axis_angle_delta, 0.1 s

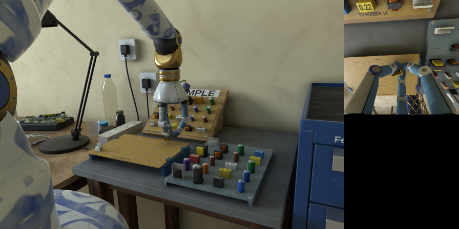R 590 108 48, 0 1 -100, -54 -84 0, 4, tips 0 -11 146, 6 4 146, -10 6 147. Base. Camera -13 -245 277, 84 49 -24, 49 -87 -5

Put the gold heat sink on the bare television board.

position: -0.3 1.0 0.0; rotation: 0.00 0.03 -1.00 18.5; gripper: 0.0; thumb: 0.0 0.9 -0.5; index: -0.8 -0.5 -0.5; middle: 1.0 -0.9 -0.6
base: 0.0 0.0 0.0
